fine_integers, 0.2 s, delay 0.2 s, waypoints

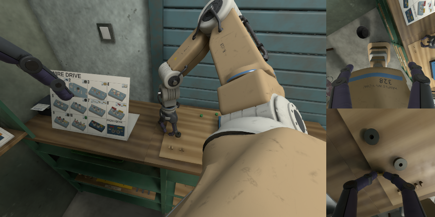R 299 -432 29, 0 0 -100, -100 7 0, 13, tips 0 -16 146, 0 14 146. L 280 -46 437, 0 0 -100, 0 -100 0, 126, tips 0 75 146, 0 -74 147. Base. Head -54 40. Camera 69 -72 543, 44 -62 -65, -81 -58 0
29926,-43248,2872,-21424,22964,9,1313,0,-1565,14557,0,1409,14620,27991,-4619,43729,-31393,0,31,12610,0,7456,14601,0,-7403,14656,0,0,0,-9483,7005

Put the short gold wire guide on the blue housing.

29838,-43243,4000,-21413,22933,-34,15,0,-793,14259,0,166,14162,27925,-4640,43736,-31393,-1,30,12610,0,7457,14601,0,-7403,14656,35,22,0,-9472,7005
